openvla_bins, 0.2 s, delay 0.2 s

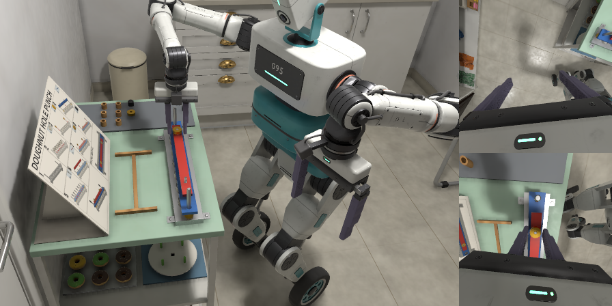R -170 -77 1459, -6 77 63, 99 -2 11, 38. L 188 120 927, -6 77 64, -61 -54 59, 128. Base. Camera 972, 6 -77 -64

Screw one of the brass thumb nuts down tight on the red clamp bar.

128 128 128 128 128 128 36 128 128 128 128 128 128 255 128 128 128
